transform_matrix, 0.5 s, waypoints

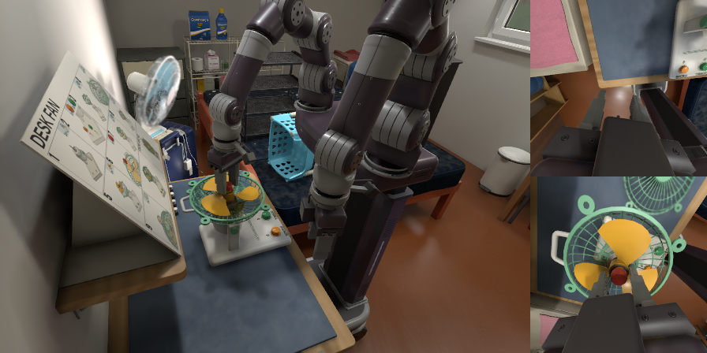R 429 13 246, 0 0 -100, -85 -53 0, 39. L 319 311 283, -1 0 -100, -31 -95 1, 45. Base. Camera 605 650 754, -34 -74 -58, -93 37 6
right matrix: 0.530 -0.848 0.002 0.429 -0.848 -0.530 -0.005 0.013 0.005 0.001 -1.000 0.246; gripper: 0.039
left matrix: 0.951 -0.309 -0.008 0.319 -0.310 -0.951 -0.003 0.311 -0.007 0.005 -1.000 0.283; gripper: 0.045
base: 0.000 0.000 0.000

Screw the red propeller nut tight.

right matrix: 0.996 0.093 -0.003 0.428 0.093 -0.996 -0.005 0.013 -0.003 0.005 -1.000 0.247
left matrix: 0.951 -0.309 -0.008 0.319 -0.309 -0.951 -0.003 0.311 -0.007 0.005 -1.000 0.283
